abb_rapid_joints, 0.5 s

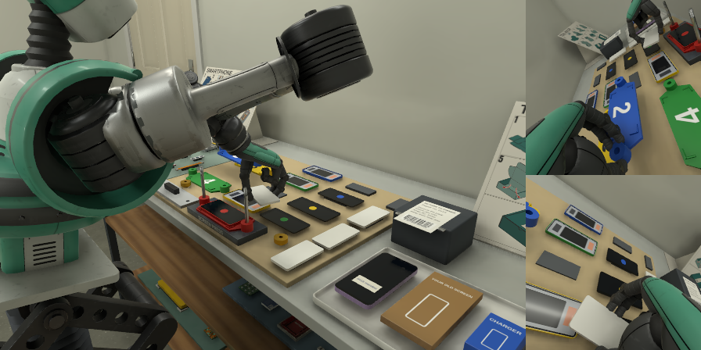R joints 124 34 -118 132 59 -82 118, 432 -73 76, 2 0 -100, 96 -27 2, 44, tips 15 15 124, 23 73 125, 6 73 125, -10 43 56, -22 42 50. L joints 78 63 -66 82 122 -69 -65, 555 265 94, 4 -18 -98, -25 95 -18, 17, tips 15 -29 124, 25 -61 126, 6 -60 126, -9 -40 58, -20 -38 54. Torso joints 193. Base. Camera -77 -699 437, 59 72 -37, 77 -64 -3
T_ROB_R: MoveAbsJ [124.3,33.8,-117.9,131.7,59.5,-81.9,117.8], vmax, fine, tool0;
T_ROB_R: g_MoveTo 43.6;
T_ROB_R: Set_thumb [15.0,14.6,124.3];
T_ROB_R: Set_index [23.3,73.3,125.1];
T_ROB_R: Set_middle [6.3,73.1,125.0];
T_ROB_R: Set_ring [-10.1,43.2,55.6];
T_ROB_R: Set_little [-21.7,42.3,50.5];
T_ROB_L: MoveAbsJ [78.4,63.1,-66.0,82.3,122.0,-69.3,-65.5], vmax, fine, tool0;
T_ROB_L: g_MoveTo 16.7;
T_ROB_L: Set_thumb [14.6,-29.1,124.4];
T_ROB_L: Set_index [25.0,-61.1,125.7];
T_ROB_L: Set_middle [5.7,-60.5,125.7];
T_ROB_L: Set_ring [-9.4,-40.5,58.3];
T_ROB_L: Set_little [-20.3,-37.8,54.3];
Set_torso [193.4];
Set_base [0.0,0.0,0.0];

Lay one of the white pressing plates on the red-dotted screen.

T_ROB_R: MoveAbsJ [122.3,27.8,-116.4,141.6,54.2,-81.5,119.1], vmax, fine, tool0;
T_ROB_R: g_MoveTo 28.9;
T_ROB_R: Set_thumb [16.2,26.8,122.4];
T_ROB_R: Set_index [22.8,67.2,124.1];
T_ROB_R: Set_middle [6.0,66.9,123.3];
T_ROB_R: Set_ring [-10.2,43.5,55.4];
T_ROB_R: Set_little [-21.3,42.2,50.4];
T_ROB_L: MoveAbsJ [78.3,63.1,-66.0,82.2,122.1,-69.3,-65.6], vmax, fine, tool0;
T_ROB_L: g_MoveTo 2.3;
T_ROB_L: Set_thumb [16.5,-47.4,118.6];
T_ROB_L: Set_index [22.8,-51.6,122.7];
T_ROB_L: Set_middle [5.5,-51.6,121.7];
T_ROB_L: Set_ring [-9.6,-40.6,57.9];
T_ROB_L: Set_little [-19.8,-37.7,54.6];
Set_base [0.2,0.0,0.0];
